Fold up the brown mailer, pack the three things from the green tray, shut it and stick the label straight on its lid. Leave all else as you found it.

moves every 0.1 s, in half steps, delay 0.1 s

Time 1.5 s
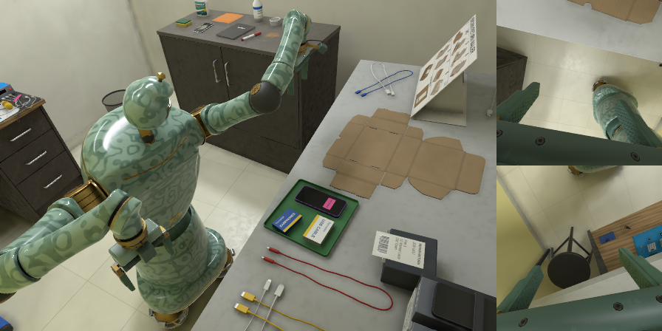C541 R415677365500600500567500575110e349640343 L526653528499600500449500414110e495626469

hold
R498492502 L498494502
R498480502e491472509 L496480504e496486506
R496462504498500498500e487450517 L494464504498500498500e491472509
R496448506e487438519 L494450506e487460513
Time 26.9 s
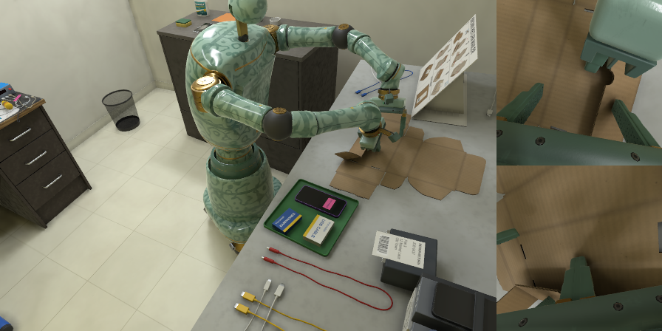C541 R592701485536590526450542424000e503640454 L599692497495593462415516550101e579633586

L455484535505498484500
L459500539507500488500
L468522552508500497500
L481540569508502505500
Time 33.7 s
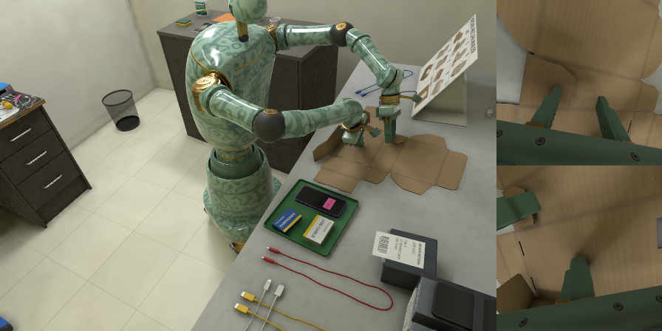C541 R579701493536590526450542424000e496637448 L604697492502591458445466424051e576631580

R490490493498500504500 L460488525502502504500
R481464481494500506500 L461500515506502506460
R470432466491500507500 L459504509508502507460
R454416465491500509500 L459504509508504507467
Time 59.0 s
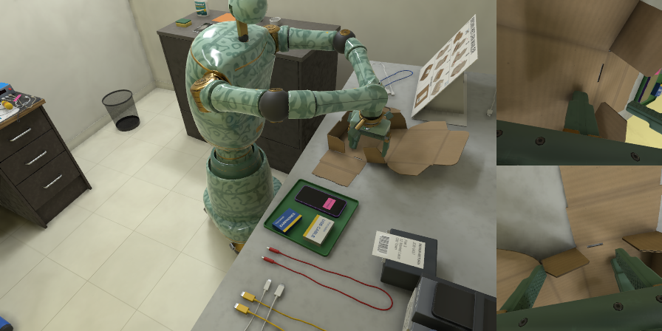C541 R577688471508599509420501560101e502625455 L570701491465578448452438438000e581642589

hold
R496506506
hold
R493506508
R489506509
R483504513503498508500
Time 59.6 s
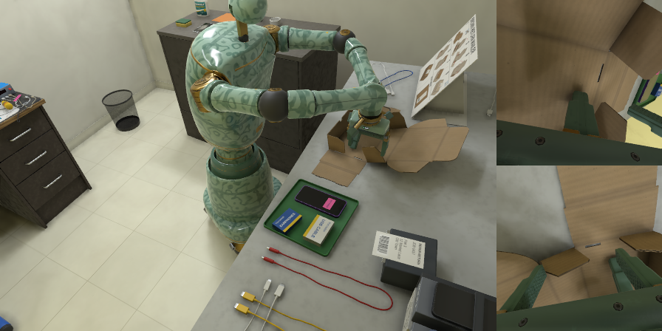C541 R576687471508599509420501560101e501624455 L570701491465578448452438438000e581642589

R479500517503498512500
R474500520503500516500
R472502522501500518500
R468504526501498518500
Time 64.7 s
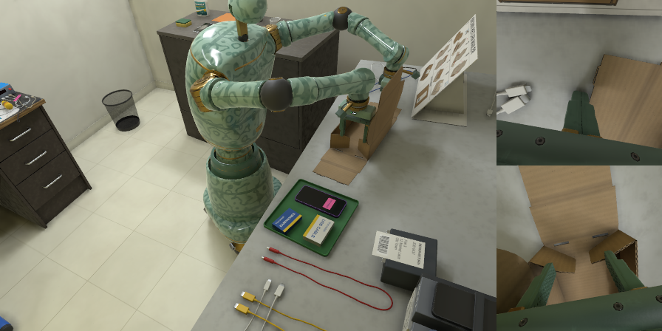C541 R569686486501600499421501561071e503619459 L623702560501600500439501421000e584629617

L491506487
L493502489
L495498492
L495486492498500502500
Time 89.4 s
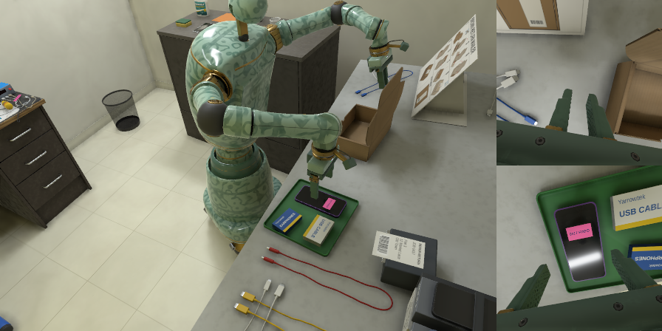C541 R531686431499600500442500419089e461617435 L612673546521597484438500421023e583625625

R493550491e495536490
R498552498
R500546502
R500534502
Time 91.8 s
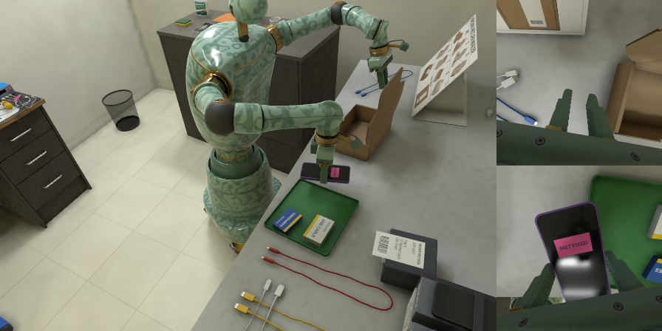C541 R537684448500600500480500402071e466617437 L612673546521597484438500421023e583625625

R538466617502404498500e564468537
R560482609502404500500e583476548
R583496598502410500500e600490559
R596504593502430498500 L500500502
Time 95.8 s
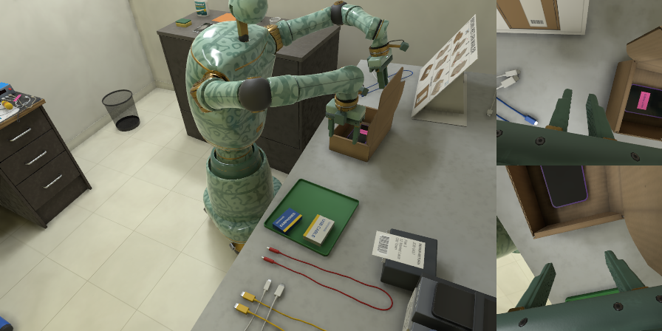C541 R555677471501600501579500439072e489611449 L612673547521597484438500421023e583625625

R442512386
R446514382
R450514382500498502500e442508476
R450514382
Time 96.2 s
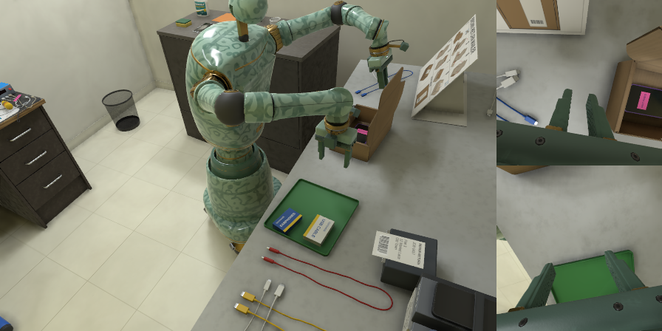C541 R543679447501600501580500440072e473614440 L612673546521597484438500421023e583625625

R450512382
R450514382498500500500
R450514382e467532482
R452514386
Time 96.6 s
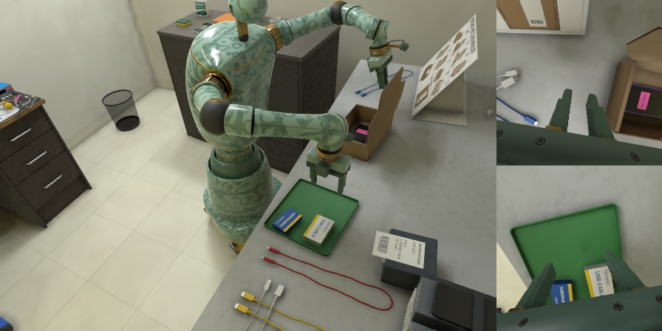C541 R532682421501600501580500441072e462617436 L612673546521597484438500421023e583625625

R459512403
R469508428498498500500
R483504463
R493502487
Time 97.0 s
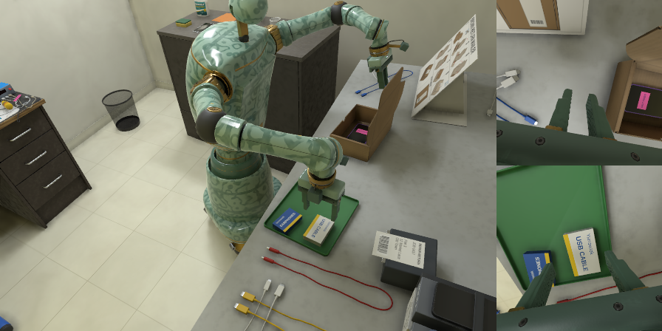C541 R524684403501600501581500441072e459622434 L612673546521597484438500421023e583626625

hold
hold
R498514494500502500500
R497532488500502502493
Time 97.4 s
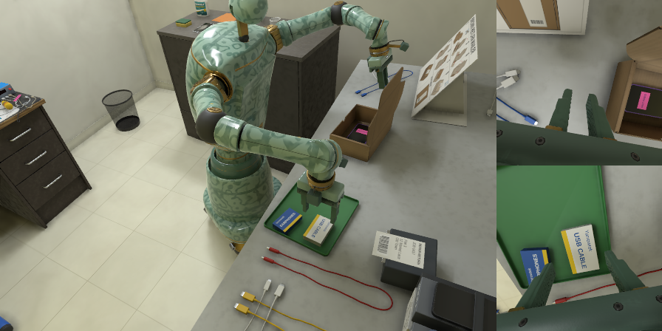C541 R524685402500600500581500441072e459622434 L612673547521597484438500421023e583626625

R499546490
R498552498
R498544502
R500534502
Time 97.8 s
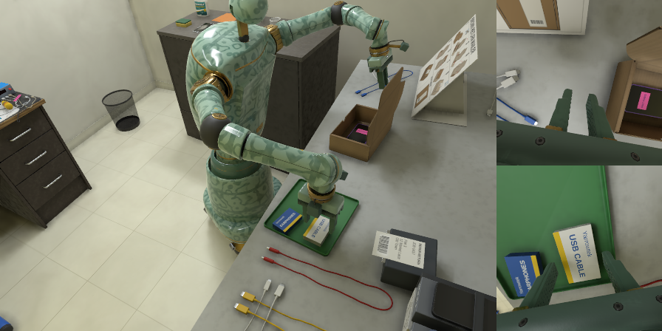C541 R524695401499600500581501441065e461626433 L612673546521597484438500421023e583626625

R500522500
R500514500
hold
hold
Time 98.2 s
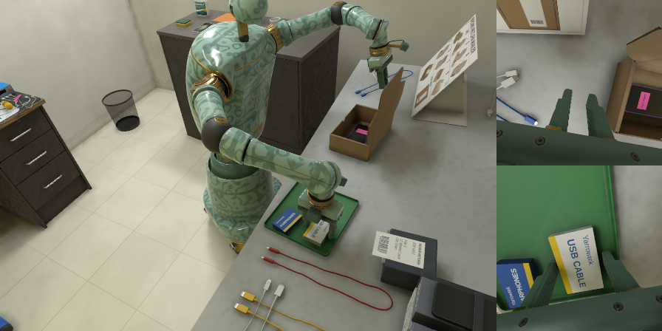C541 R524700400499600500580501441065e461629433 L612673546521597484438500421023e583626625

R498498502500500498482
hold
hold
R500498500
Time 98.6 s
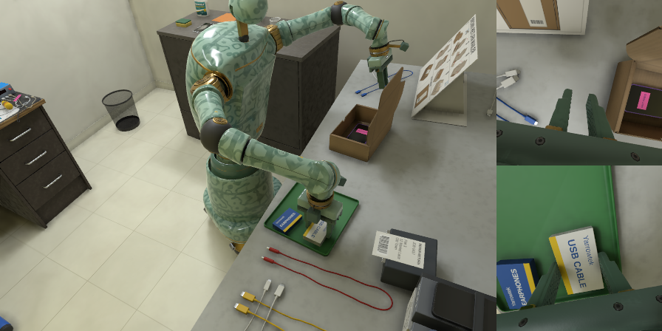C541 R524700401500600500580500441053e461629433 L612673546521597484438500421023e583626625

hold
R500498500500500500492
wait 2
R510480523
R523458548
R535440569
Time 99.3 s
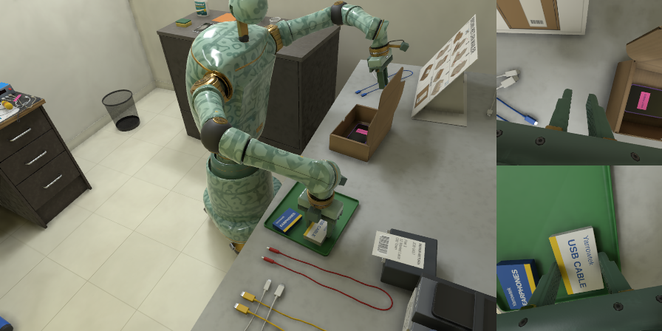C541 R525698402500600500580500441053e461628433 L612673546521597484438500421023e583626625

R544434585500500502500
R545444599
R544460607
R542472611502502500500e533476514
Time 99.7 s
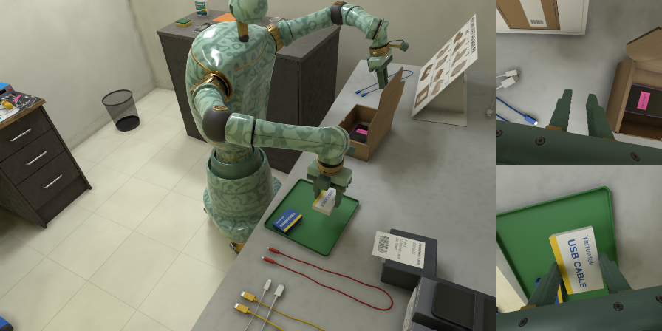C541 R534686420500600499580500440053e464621435 L612673547521597484438500421023e583626625

R542476613e541474521
R542476615
R544478615
R544476615
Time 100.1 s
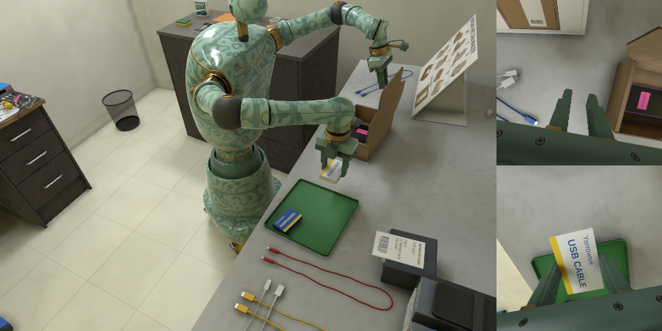C541 R543680444500600500580500440053e472616439 L612673547521597484438500421023e583626625

R544480613
R554486610500502500500
R563494605
R569500603
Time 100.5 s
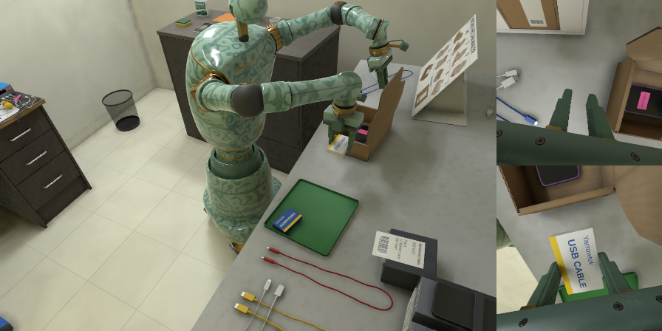C541 R554676468500600500579500439053e486613447 L612673546521597484438500421023e583625625

R571502601
R573504600
R575504600
R575506602
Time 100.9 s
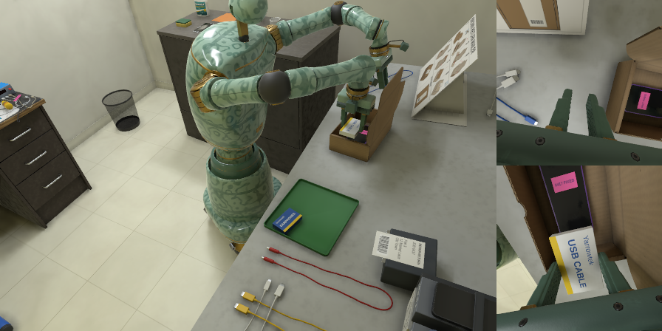C541 R570677490499600500579500439053e504614462 L612673546521597484438500421023e583625625

R571504597
R558502580
R544502559
R524502532
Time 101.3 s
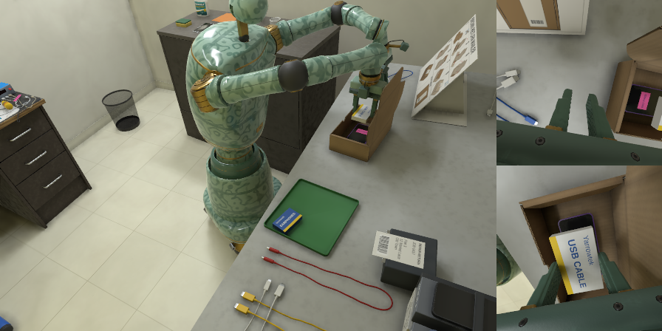C541 R584678511499600500579501439053e518618484 L612673547521597484438500421023e583625625

R509500509
hold
hold
R498498500
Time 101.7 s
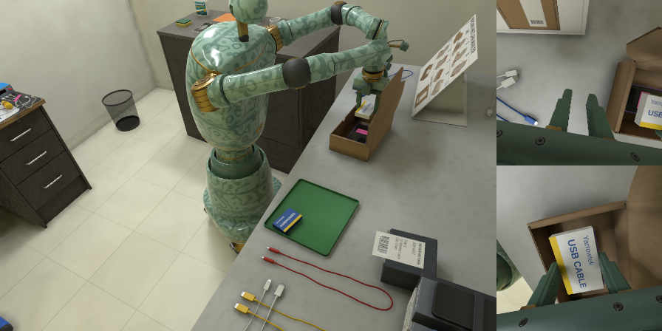C541 R588678515500600500579500439053e520620490 L612673546521597484438500421023e583625625

hold
R498510498 L503494508
R498534496 L510488523
R498556496 L516482533
R498564498500502500500 L517482537
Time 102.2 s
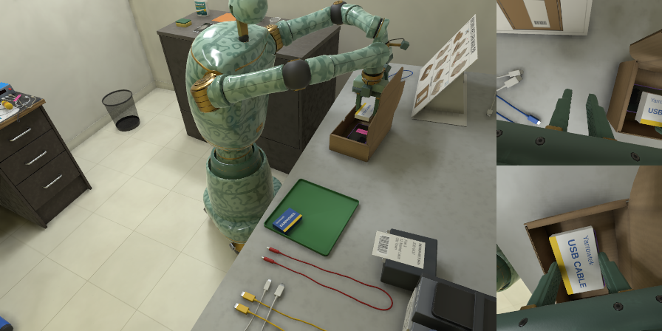C541 R588682514500600500579500439053e520622489 L613672549521597484438500421023e582625627

R498560500 L514486529
R500548502 L505492514
R500534500
R498522500
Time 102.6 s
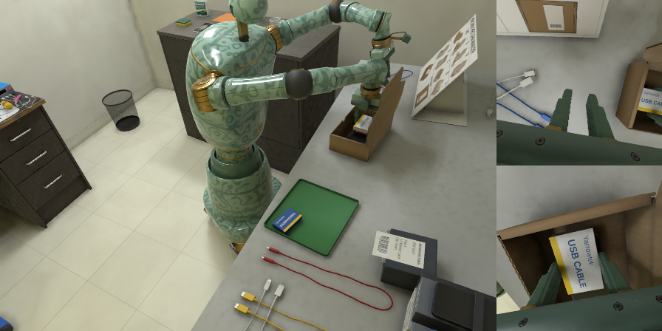C541 R588694514500600500579500438053e521629488 L616669555521597484438500421023e581625631

R498512500
hold
R498502500500500500510
hold
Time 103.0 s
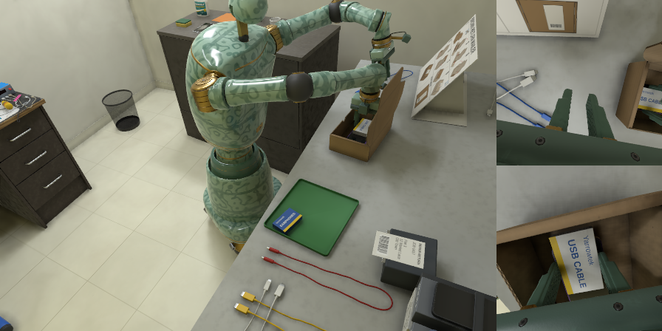C541 R588698514500600500579500438053e522631487 L616669555521597484438500421023e581625631

hold
hold
hold
hold
R500464500
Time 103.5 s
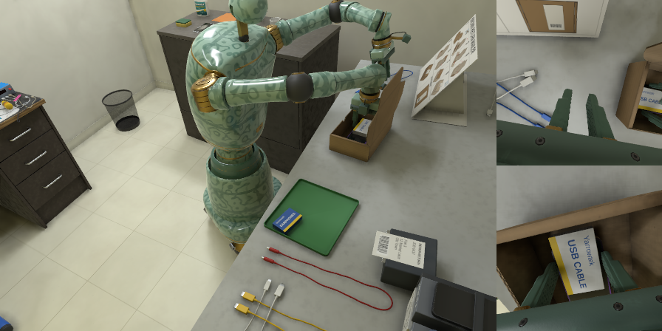C541 R587698514500600500579500438063e522631487 L616669555521597484438500421023e581625631

R498428498
R485408483
R467408462
R443436432
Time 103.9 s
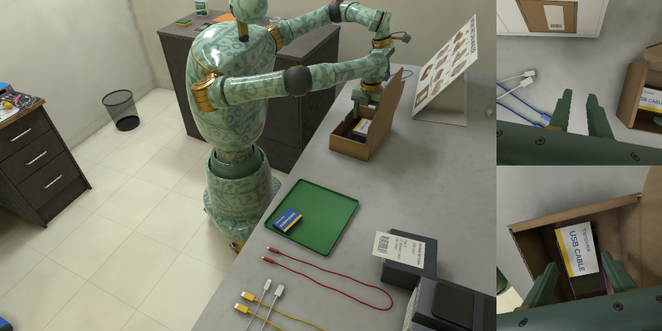C541 R586686513500600500579500438063e520623486 L616669555521597484438500421023e581625631

R420472408500500502504
R411490395
R409494395500502502500
R409496395500504502500
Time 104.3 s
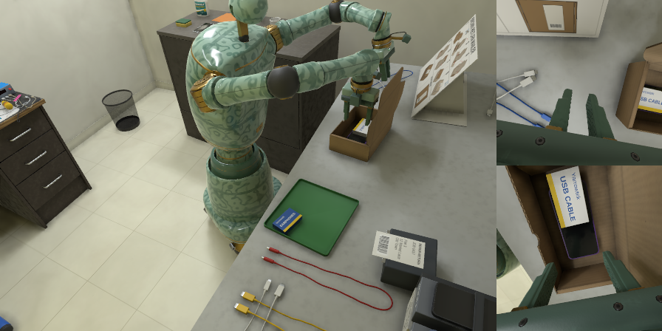C541 R572677495500600500579499438067e506614465 L616669554521597484438500421023e581625631

R409500395500504502500
R409502393500504502500
R409506395502504502500
R409510395500506502500
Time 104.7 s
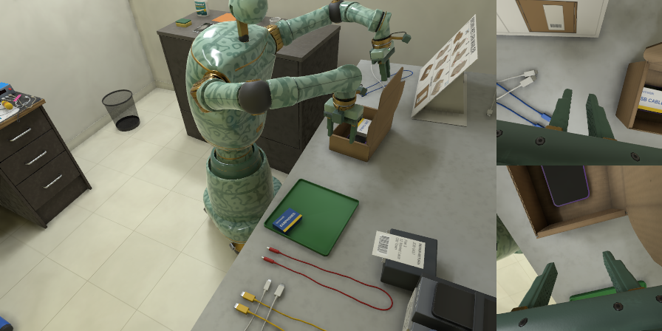C541 R553677472501600500577499436067e485613447 L616669554521597484438500421023e581625631

R409512395500506502500
R411512397500504502500
R411514395500504502500
R411514395498506502500e405520481
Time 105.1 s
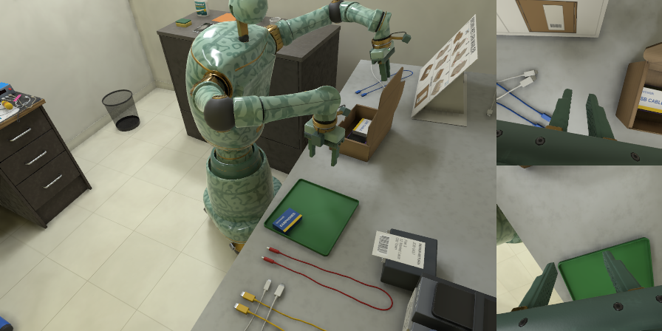C541 R534679450501600501575500433067e463616436 L616669554521597484438500421023e581625631

R411514395
R411514395500504502500
R413516397500506502500e420544494
R428512415e438542498
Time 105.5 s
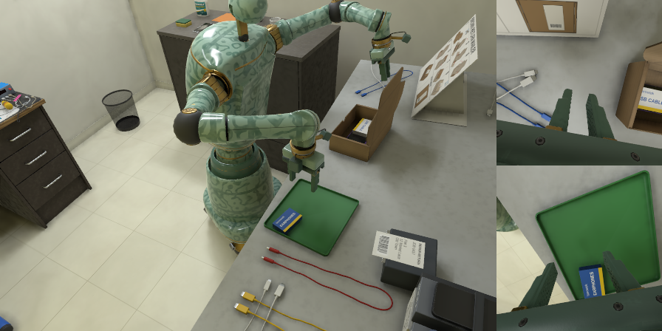C541 R515682427500600501572500431067e443621433 L616669555521597484438500421023e581625631

R444510438498502502500e460532499
R468504466e482514501
Re494502502
hold
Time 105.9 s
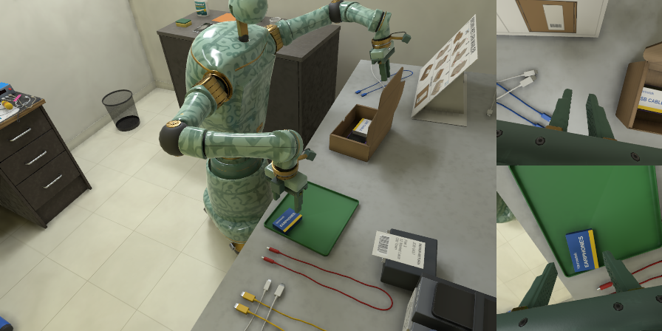C541 R503684414500600501571500430067e433628433 L616669554521597484438500421023e581625631

hold
R497518492500502500500
R495538484500504500493
R497550488
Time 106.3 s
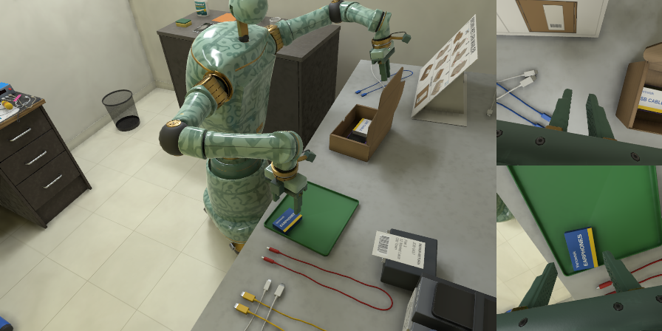C541 R502685413500600500571500429067e433628433 L616669555521597484438500421023e581625631

R500550496
R500544500
R500534502
R498522502
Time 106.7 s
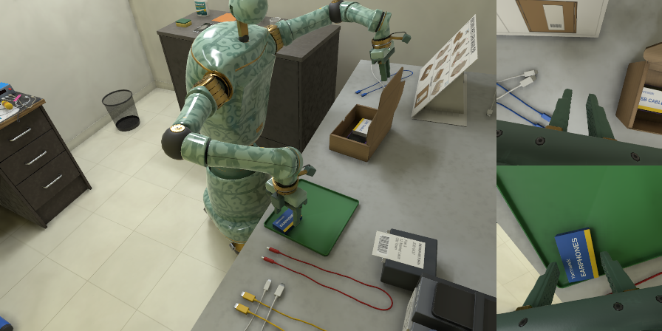C541 R502696411499600500570501428060e434632432 L616669554521597484438500421023e581625631

R498512500
R500504500
hold
hold
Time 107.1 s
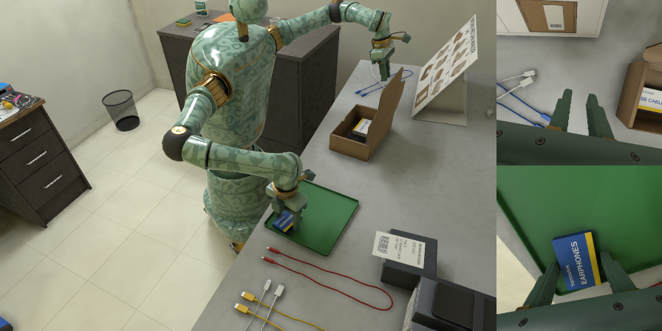C541 R502700411499600500570501428060e434633432 L616669554521597484438500421023e581625631

R498500500500500500482
hold
hold
hold
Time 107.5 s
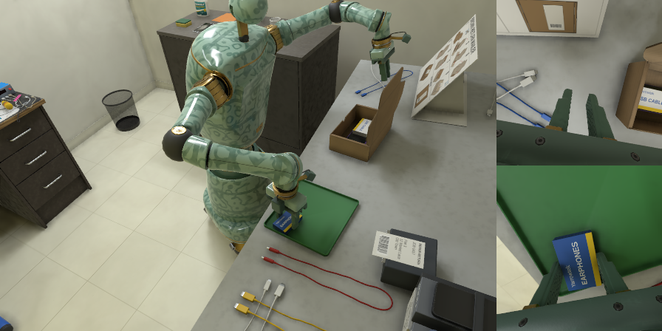C541 R502700411499600500570501428048e434633432 L616669554521597484438500421023e581625631

hold
R500498502498500498492
hold
R498498500500500500500
hold
R500500502
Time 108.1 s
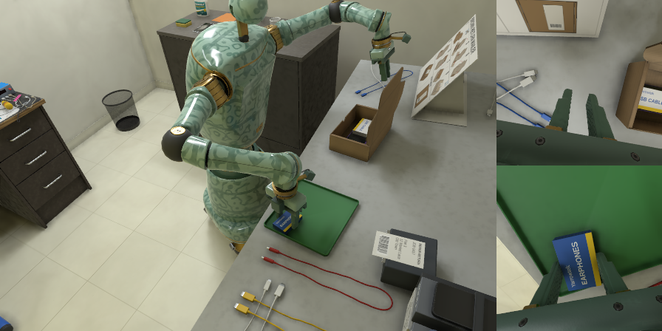C541 R502700411500600500570500428048e434633432 L616669554521597484438500421023e581625631

R502496504
R515476519
R533454538
R550436562
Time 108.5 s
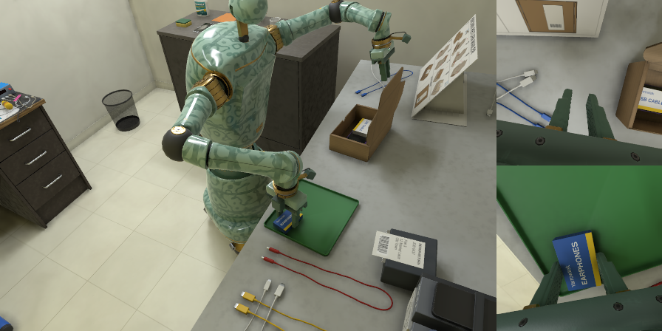C541 R503698413500600500570500428048e435632432 L616669554521597484438500421023e581625631

R563430577500498500500
R572444587500494500500e566458505
R577462596502494500500
R579470598502494500500
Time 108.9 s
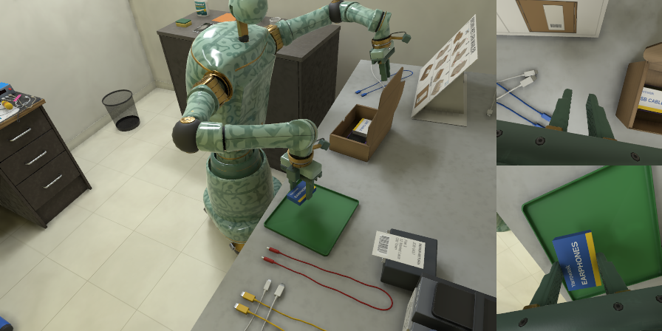C541 R517685428500600499571499430048e445625432 L616669554521597484438500421023e581625631

R581472598502494500500
R583472600500496500500
R583474600500496498500
R583484600502494498500
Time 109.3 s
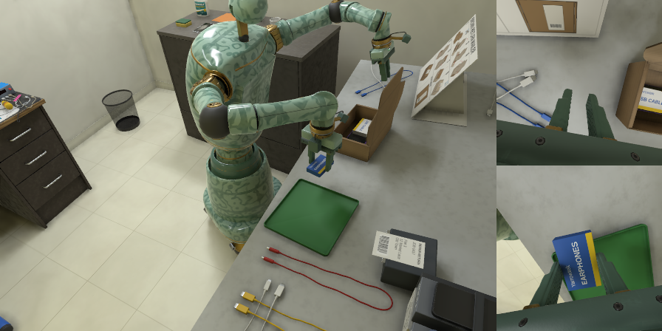C541 R535678449499600499574500432048e465618436 L616669554521597484438500421023e581625631

R583494598502494498500
R585502600500494500500
R585504602500494498500
R585506602500494498500
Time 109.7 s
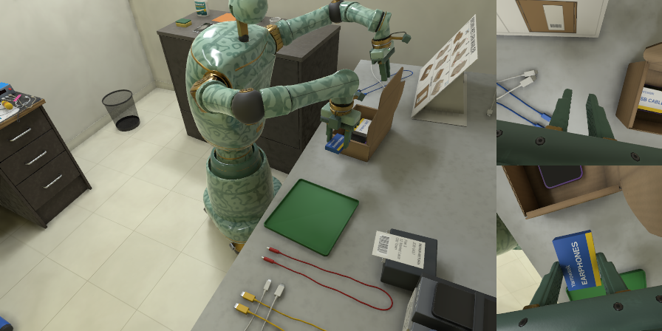C541 R553676471499600499576501436048e486616446 L616669554521597484438500421023e581625631

R583506598
R568504581502498498500
R550502560
R528502532500498498500
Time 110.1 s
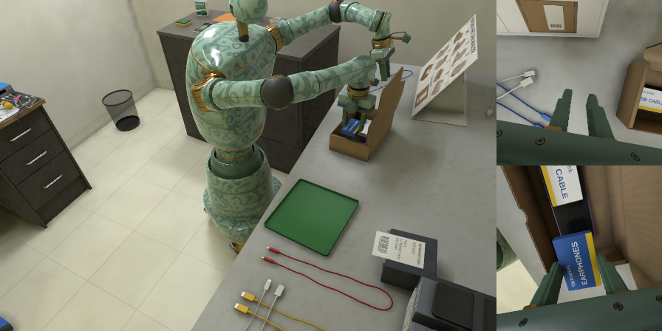C541 R570678491498600500578501438048e505618462 L616670555521597484438500421023e581625631

hold
R502500500500500498500
hold
R498502500
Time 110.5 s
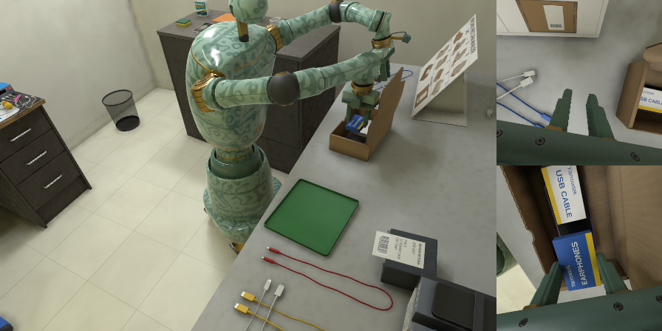C541 R574678495499600500579500438048e508619466 L616669554521597484438500421023e581625631

R496524500
R494548500500500498500
R494562500
R498562500
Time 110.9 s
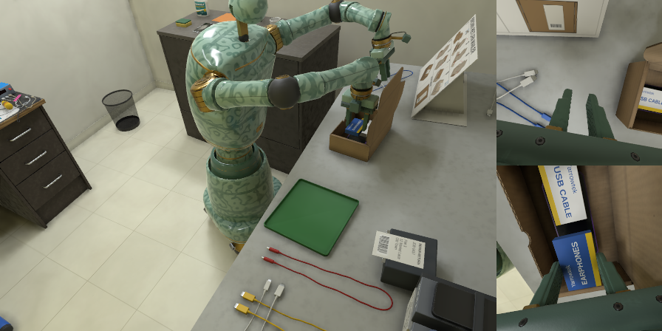C541 R573684495500600500579500438048e509622464 L616669555521597484438500421023e581625631

R500554500
R498542500
R498528500
R500516500
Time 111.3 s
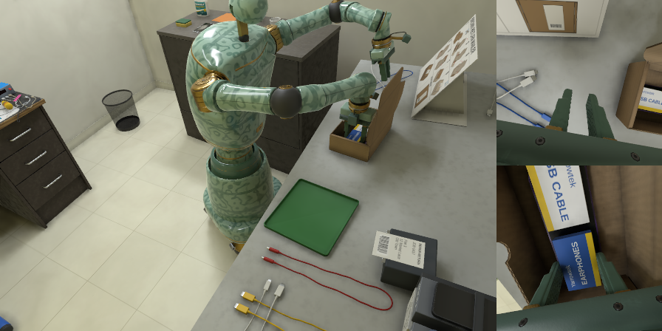C541 R573696495500600500579500438048e509628463 L616669555521597484438500421023e581625631

R500508502
R498502502500500500510
hold
hold
